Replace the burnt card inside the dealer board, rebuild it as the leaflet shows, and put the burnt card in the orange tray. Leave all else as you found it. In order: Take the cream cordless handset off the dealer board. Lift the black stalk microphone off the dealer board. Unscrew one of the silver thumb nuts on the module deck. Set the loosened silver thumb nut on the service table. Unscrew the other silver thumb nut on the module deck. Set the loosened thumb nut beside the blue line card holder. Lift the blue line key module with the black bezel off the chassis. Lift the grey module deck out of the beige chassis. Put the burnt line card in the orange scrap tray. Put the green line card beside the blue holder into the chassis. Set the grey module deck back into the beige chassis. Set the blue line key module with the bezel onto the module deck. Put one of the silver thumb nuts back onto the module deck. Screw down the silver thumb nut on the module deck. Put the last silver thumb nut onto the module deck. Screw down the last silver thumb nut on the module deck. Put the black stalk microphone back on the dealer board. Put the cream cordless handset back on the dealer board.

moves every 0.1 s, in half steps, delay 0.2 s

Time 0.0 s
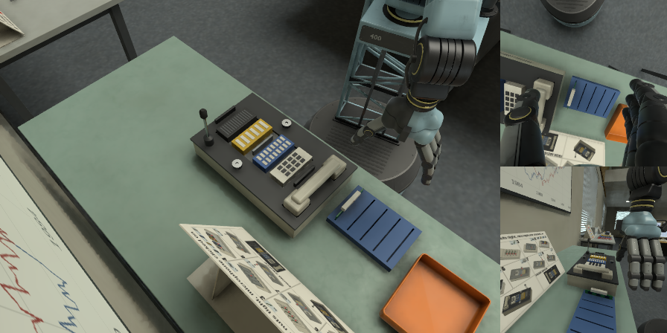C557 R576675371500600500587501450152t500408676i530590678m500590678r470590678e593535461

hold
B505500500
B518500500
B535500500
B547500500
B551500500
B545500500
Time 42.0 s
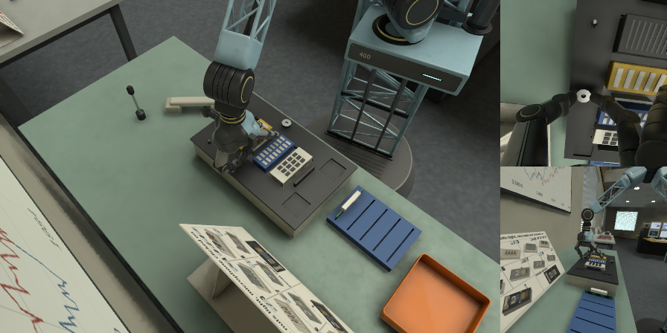C557 R482696382500600500567500574022t500476673i530625656m500522678r470627655e525556462

R502496498500598500500m500499499
R502496498502602500500t500501500m500499500
R500498500502604500500m500498500
R498502500500604500500t500502500
R500500500500602500500m500501500
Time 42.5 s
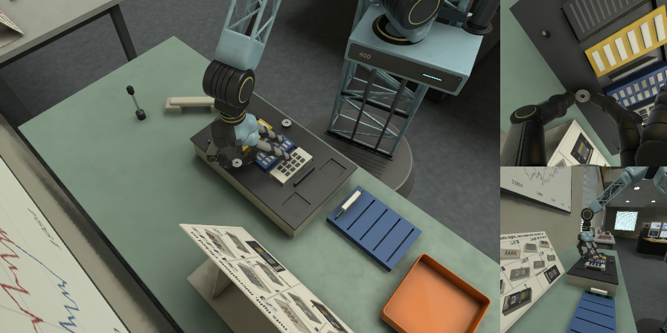C557 R482696382500600500600500504023t500474671i530626656m500521677r470627655e532552455

R500500500500600500500t500502500m500501500
R500500500502602498500
R500500500502602498500t500502501
R500500500500602500500
R500500500500602500500t500502500
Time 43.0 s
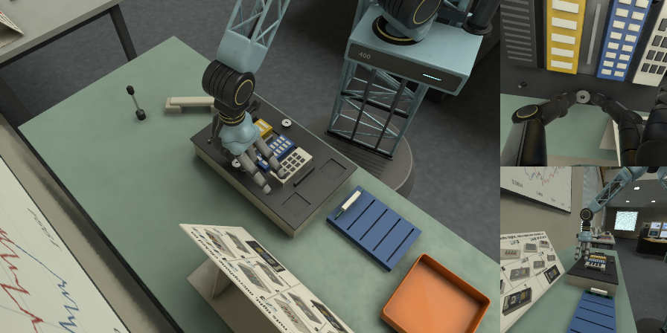C557 R482696382500600500571500430023t500476671i530626656m500522677r470627655e538550448

R502500500500602500500t500502500
R500502500502602500500
R500502500502602500500m500499500
R500500500500602500500
R500500500500600500500
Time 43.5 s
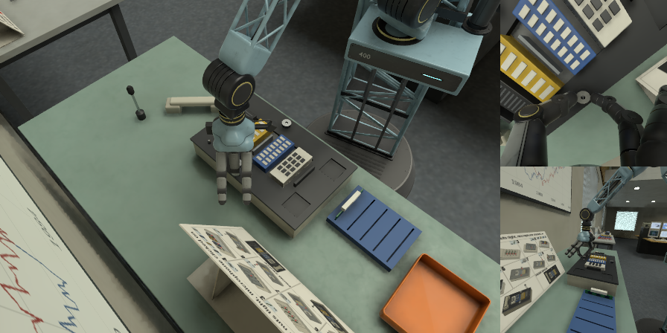C557 R482696382500600500480500402022t500477672i530626656m500522677r470627655e547550438

R500500500500600500500t500502499
R500502500500602500500
R500502500500602500500
R500500500502602500500m500498499
R500500500502602500500
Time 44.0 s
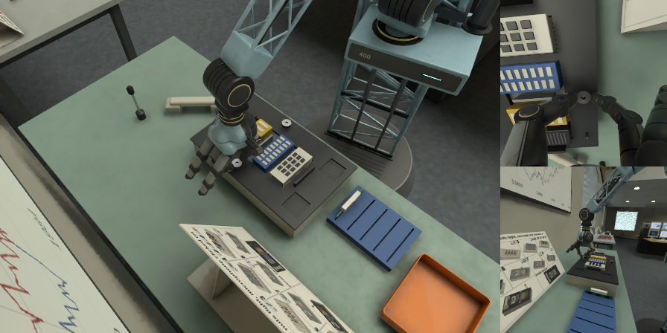C557 R482696383500600500411500455021t500478671i530626656m500523677r470627655e554550429

R500500500500602500500
R500500500500602500500m500497499
R500502500500602500500t500501500
R502502500502602500500t500500499
R502502502502602500500t500500499
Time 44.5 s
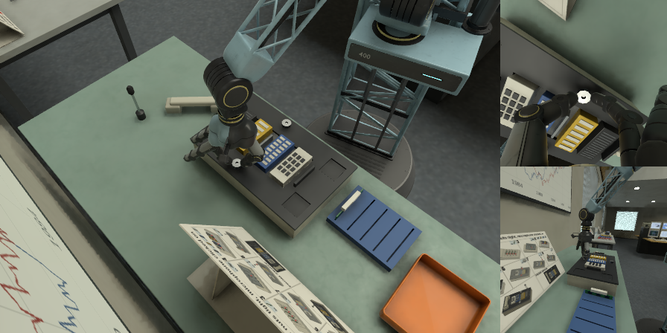C557 R482696382500600500410500543021t500478671i530626656m500523677r470627655e561552420

R500502500500602500500t500499500m500496499
R500502500500602502500
R500500500500602500500t500500501
R502500500502600500500
R500500500502600500500
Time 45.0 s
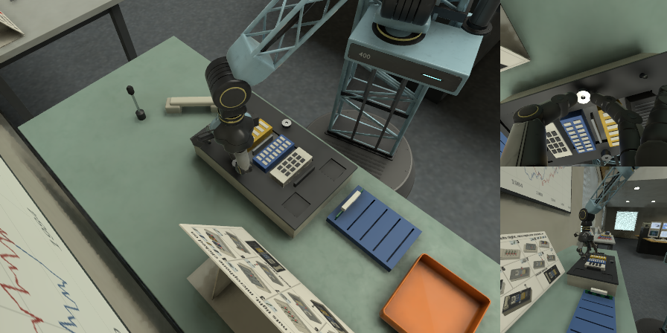C557 R482696383500600500469500595021t500477671i530626656m500522677r470627655e566555413

R502500498502602500500
R502502500500602500500
R500502500500602500500
R500502500500602500500
R500504500502600500500e532538454
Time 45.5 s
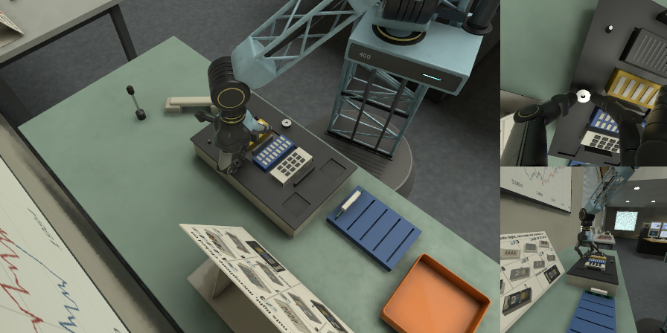C557 R482696383500600500563500578021t500477672i530626656m500521677r470627655e575562402

R500506500502598500500
R500508500500580500500m500498500
R500506502500544500500
R500506502500514500500
hold
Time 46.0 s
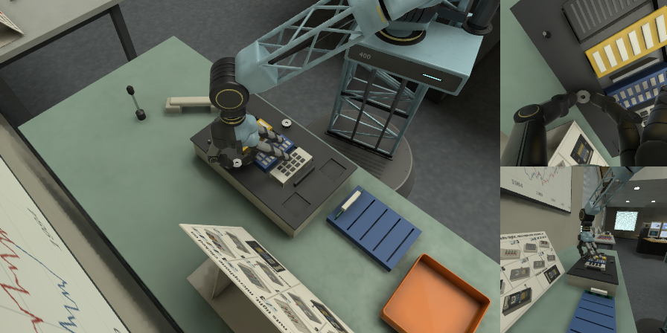C557 R482696382500600499598500518021t500477672i530626656m500521677r470627655e581569394

hold
Rt500500505m500496501
Rt500503507m500494502
Rt500510505m500491501
Rt500511504m500488500
Rt500512501m500487497
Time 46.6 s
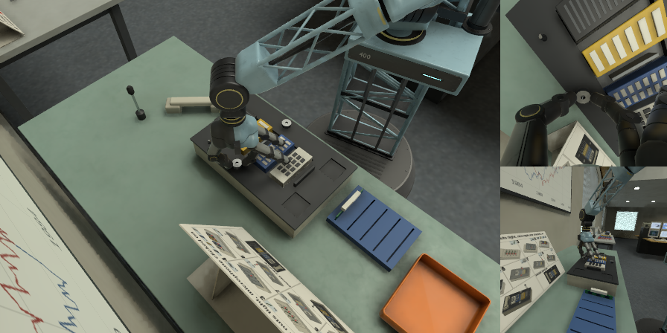C557 R482696382500600500599500516023t500475676i530626656m500521679r470627655e581570393

Rt500511497m500485494
Rt500511492m500489495
hold
hold
hold
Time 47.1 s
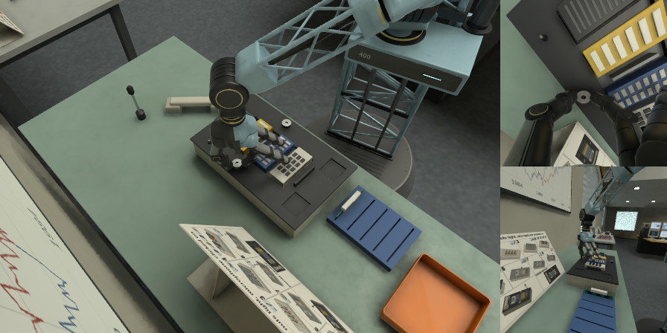C557 R482696382500600500599500516021t500477679i530626656m500521680r470627655e581570393

hold
hold
R502500502500460500500
R502500502500422500500
R500498502500400500500
R500498502500398500500
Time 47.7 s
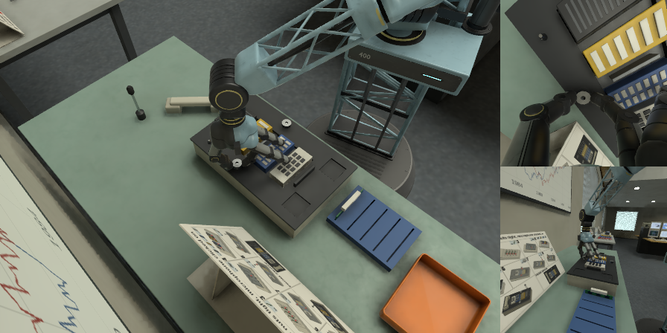C557 R482697382500600500595500532021t500476677i530626656m500520680r470627655e579567395

R502498502500398500500
R500498502500398500500
R500498500500396500500
R500498500498396500500
R500498500498396500500
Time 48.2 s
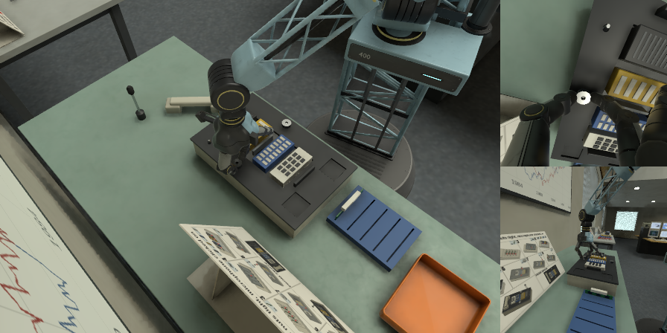C557 R482697382501600501535499593021t500477677i530626656m500521680r470627655e572560405

R500498502498398500500
R500498500500398500500
R500498500498398500500e476484535
R500498500498398500500
R500498500498398500500
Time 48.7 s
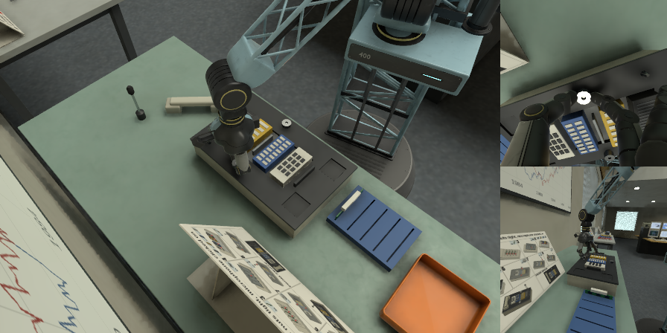C557 R482697383500600501448499585021t500477677i530626656m500521680r470627655e565555415

R500498500500398500500
R500498500500396500500
R500498498498396500500
R500498498498398498500
R500498498498398498500
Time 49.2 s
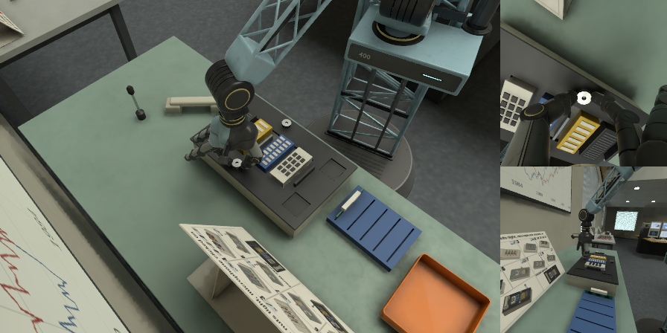C557 R482697383499600501401499511021t500478676i530626656m500522680r470627655e558552424

R500498498500398500500
R500498498498398500500
R500498498500398500500
R500498498500398500500
R500498498500398500500
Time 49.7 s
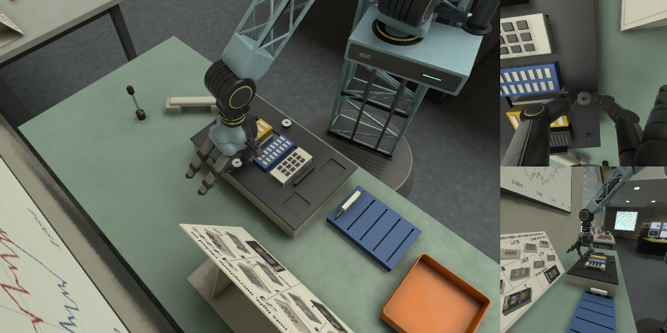C557 R482697383499600500430500428021t500477676i530626656m500522680r470627655e551550433

R500498498498398498500
R500498498500396498500
R502498498500396500500
R503498496500398500500
R502498498498398500500
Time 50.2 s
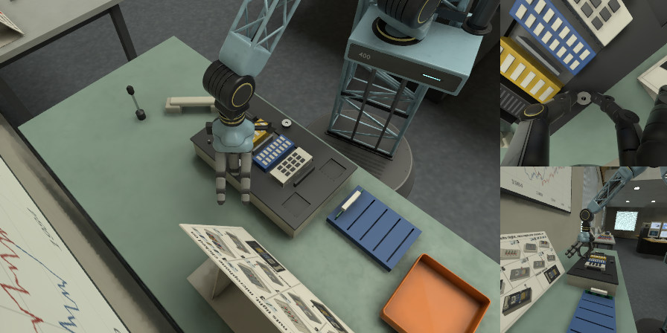C557 R482697383500600500514500401021t500477676i530626656m500521680r470627655e543550442

R502498498500398500500
R502498498500398500500
R502498498500398500500
R502498498500398498500
R502498498500396500500
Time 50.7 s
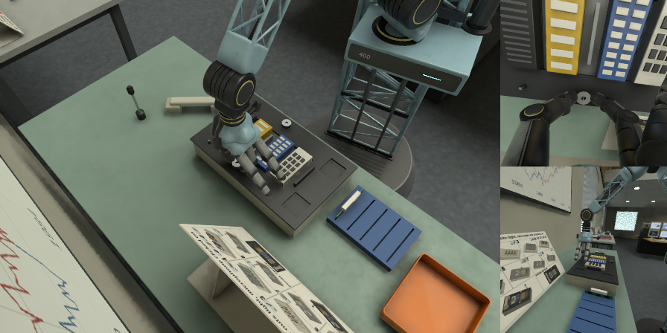C557 R482697383499600500587500450021t500477677i530626656m500521680r470627655e536551451

R502498498500396500500
R504496499498398500500
R502498498500398500500
R502498500500398500500
R502498500500416500500
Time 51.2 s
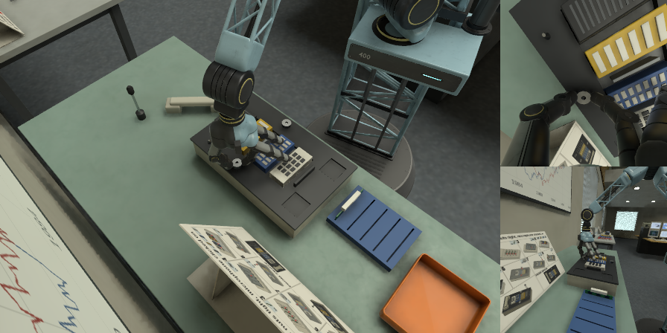C557 R482697383500600500593500538021t500477676i530626656m500521680r470627655e528555460

R502498500498454500500
hold
R504498501500500500500
hold
Rt500500499m500497498
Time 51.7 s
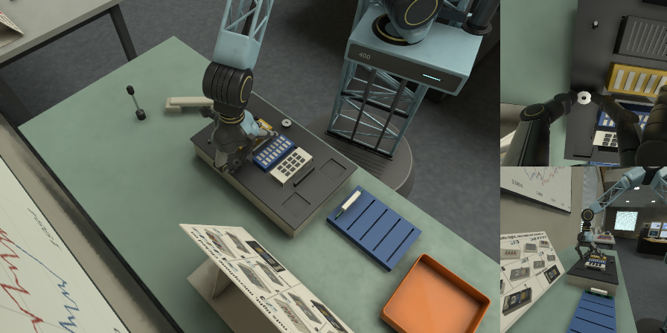C557 R482697383500600500565500576021t500477676i530626656m500522680r470627655e524557464

R502496500500504500500t500500499m500499500
R502496500500512500500t500501500m500501500
R502496500500542500500t500501500
R502498500500578498500t500500501
R502500500500598498500t500499500m500501500
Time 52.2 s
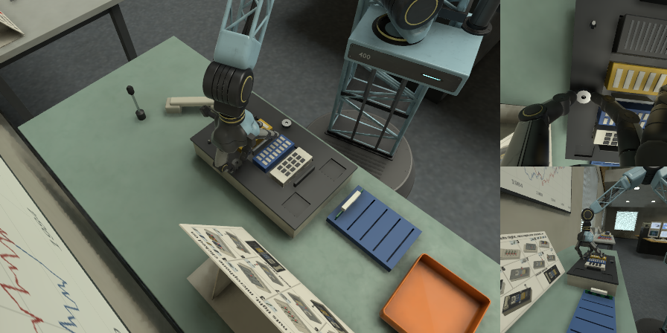C557 R482696382500600500569500572024t500476676i530626656m500523680r470627655e525556462

R500500502500602500500t500498500m500503500
R500500502502602500500t500495499m500506499
R500500500502604498500t500492498i500499501m500506498r500499501
R500500498500602498500t500494499m500504498
R500500500500602500500t500498500m500501499r500498501
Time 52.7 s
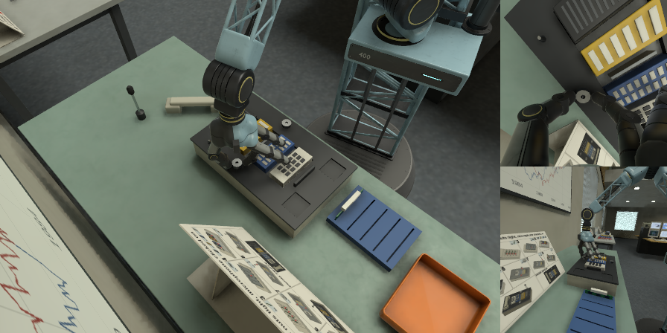C557 R482696382500600500600500495031t500472677i530626656m500527680r470627655e533552454

R500500502502602500500t500501500r500499501
R500500500502602500500t500502500
R500500500500602500500
R500498500500602500500
R500498500502600500500
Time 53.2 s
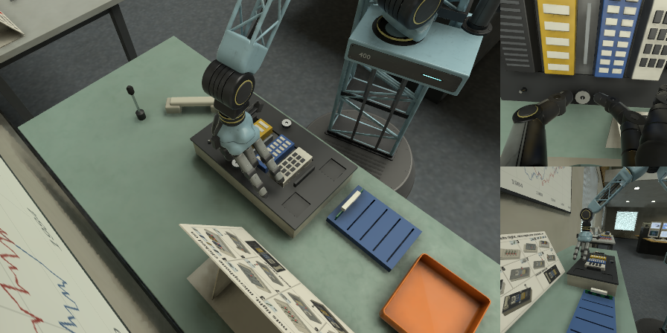C557 R482696382500600500558500418037t500469676i530625657m500529678r470626656e541550445

R500500500502600500500
R500500500500602500500
R500500500500602500500
R500500500500602500500
R500502500500602500500
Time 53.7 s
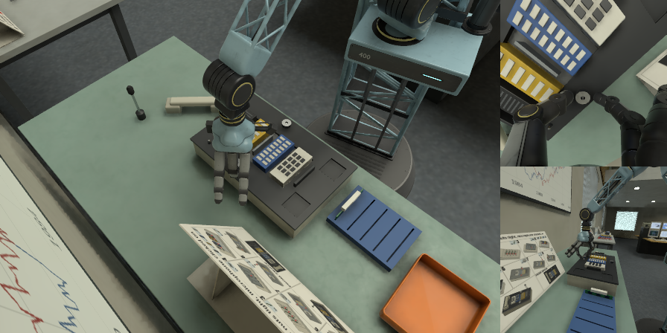C557 R482696382500600500471500404036t500469676i530625657m500529678r470625657e548550437

R500500502500602500500
R500500502502600500500
R500500500502600500500
R500500500500602500500
R500500500500602500500
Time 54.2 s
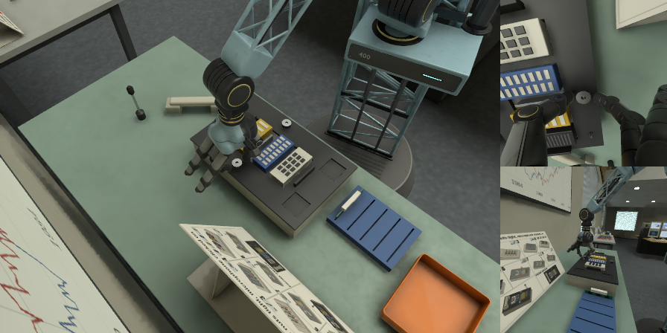C557 R482696383500600500407500463036t500469676i530625657m500529678r470625657e555551428

R500500500500602500500
R500500498500602500500e533512457
R500500500500602500500
R502500500502600500500
R500500502502600500500
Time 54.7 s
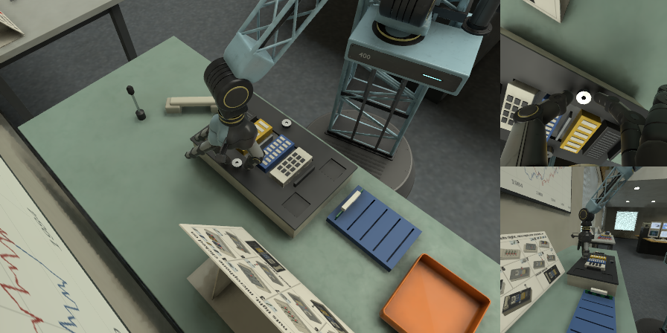C557 R482696382500600500409500542036t500469676i530625657m500529678r470625657e560552421

R500500500502602500500
R500500500500602500500
R500502500500602502500
R502504500500600500500
R502504500500572500500
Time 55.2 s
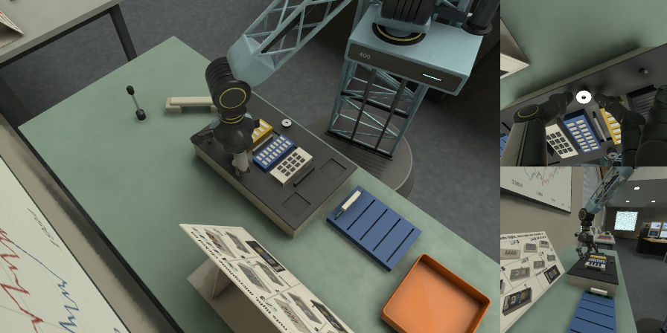C557 R482696382501600500486500599036t500469676i530625657m500529678r470625657e569557409

R500502500502534500500
hold
hold
hold
Rt500508500i500501498m500490500r500501499
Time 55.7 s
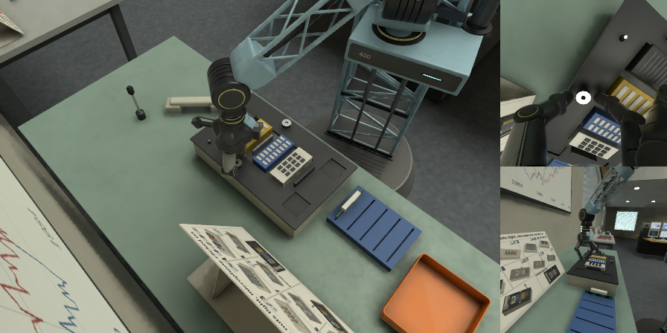C557 R482696383500600500528500596036t500469676i530625657m500529678r470625657e572560405

hold
Ri500502498
Rm500494499
Rt500505499m500491498
Rt500507499m500488497
Rt500509498m500485495
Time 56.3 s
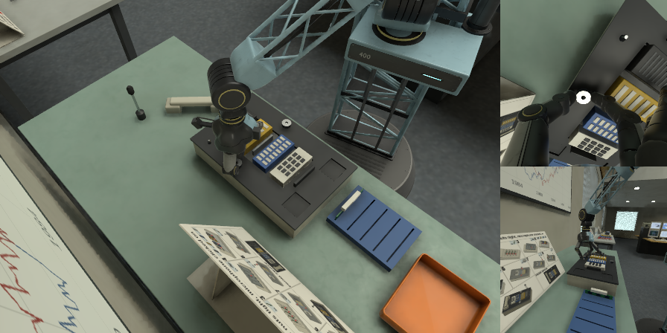C557 R482696383500600500527499596023t500475676i530627655m500522679r470626656e572560405

Rt500510497m500483494
Rt500512496m500481492
Rt500512495m500480492
hold
hold
R500500500500460500500t500501500m500497499
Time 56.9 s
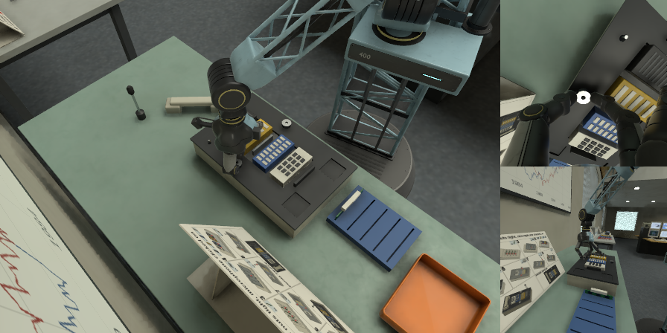C557 R482696383500600500527499596021t500476676i530627655m500521679r470626656e572560405

R500500500498418500500t500502499m500495498
R498498500498396500500t500503499m500493497
R498498500500396500500t500504499m500489496
R500498500500396500500t500505499m500488496
R500498500498396500500t500506498m500485495
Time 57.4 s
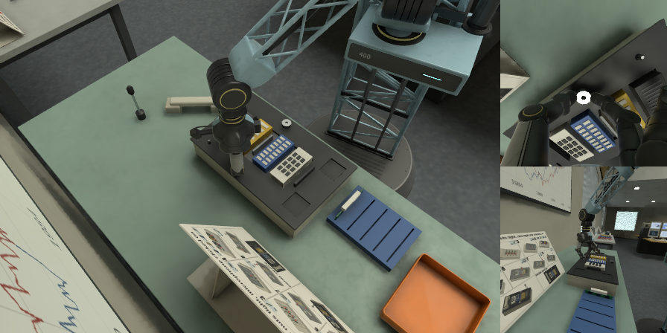C557 R482696383500600500473500596022t500476676i530627655m500521678r470626656e567556412

R500498500498396500500
R500498498500396500500t500502499m500496499
R500498498500396500500t500503499m500495499
R500498498500396500500t500504499m500493499
R500498498498396500500t500506499m500490498
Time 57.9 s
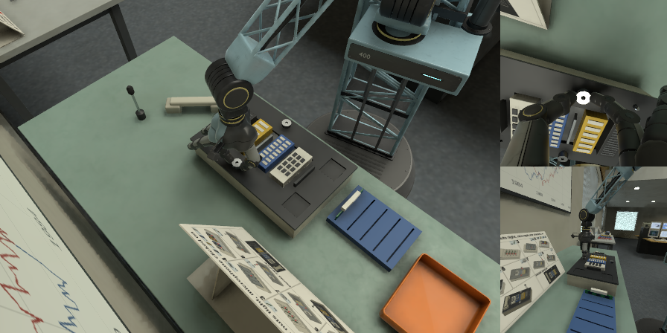C557 R482696383500600501407499537022t500476676i530627655m500521679r470626656e559552422

R502500498500396498500t500507498m500488496
R502500500500398498500t500508498m500486495
R502500498500398500500
R502498500498396500500
R502500500498396500500t500502499m500497498
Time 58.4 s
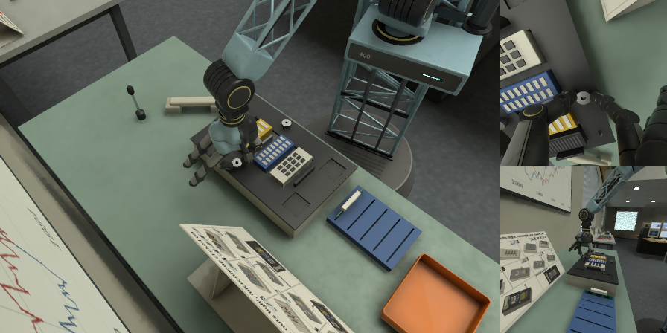C557 R482696382500600501414500449021t500476676i530627655m500521679r470626656e552550431

R502500500500396498500t500503498m500495497
R502498498500396500500t500504498m500493496
R500500498500396500500t500505498m500490496
R500498500500396500500t500507497m500489496
R500498500500398500500t500509497m500487497
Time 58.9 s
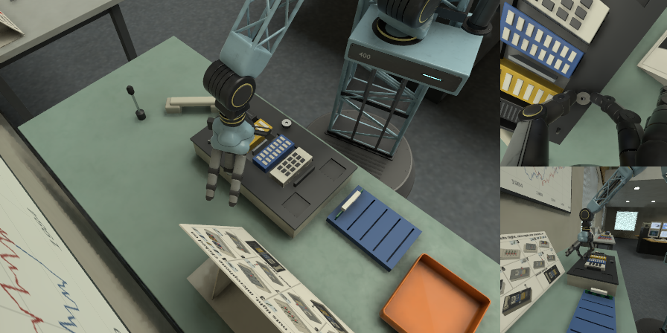C557 R482696382500600500480500402022t500475676i530627655m500521678r470626656e546550438

R500498500498398500500
R500498500498396500500
R500498500500396500500t500504500m500498500
R500498500500396500500t500506499m500498499e475508528
R500498500500396500500t500508499m500497498
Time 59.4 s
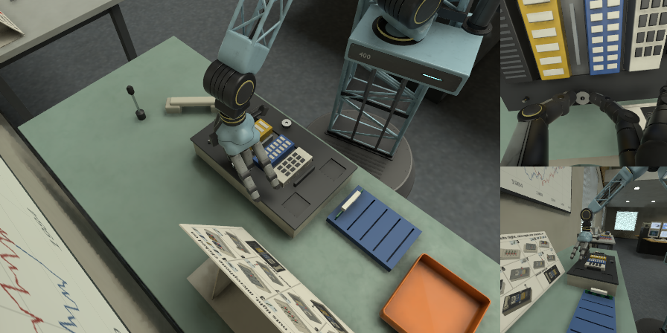C557 R482696382500600500573500431021t500475676i530627655m500519679r470626656e537551449

R500500500500396500500t500511498m500495498
R500500498500396500500t500512497m500493497
R502500498500396500500t500513496m500490497
R502498498498406500500
R504498499498442500500
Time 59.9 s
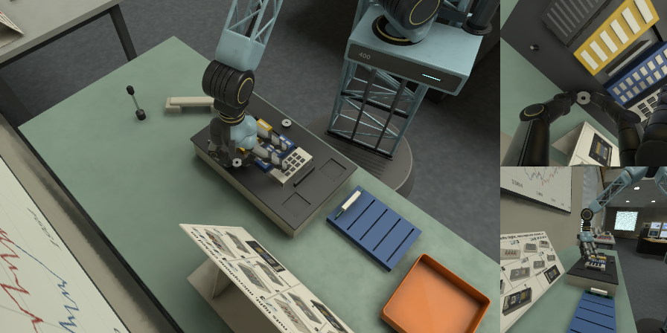C557 R482696383500600500600500507021t500477677i530627655m500521679r470626656e532553455

R504500499500478500500t500500498m500494499
R504500499t500500497m500492498
Rt500500496m500489497
Rt500503496m500487496
R500496500t500505497m500486495
